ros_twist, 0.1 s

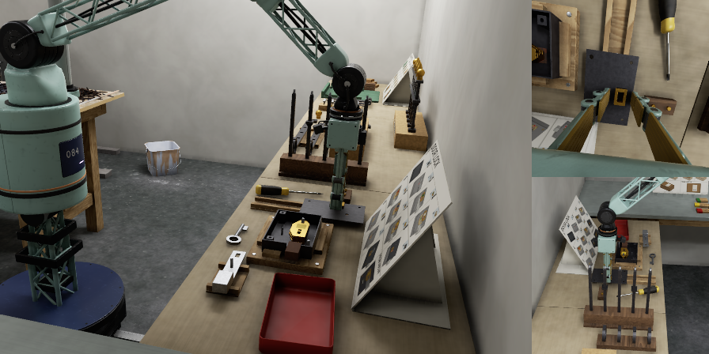R 1004 -19 809, 0 1 -100, 0 100 1, 52. Base. Camera 1087 -1349 1362, -20 91 -35, 97 23 4

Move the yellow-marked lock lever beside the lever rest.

twist: {linear: {x: 0.001, y: -0.001, z: -0.008}, angular: {x: 0.00, y: 0.00, z: 0.00}}
gripper: {position: 0.092}
cmd_vel: {linear: {x: 0.000, y: 0.000}, angular: {z: 0.00}}
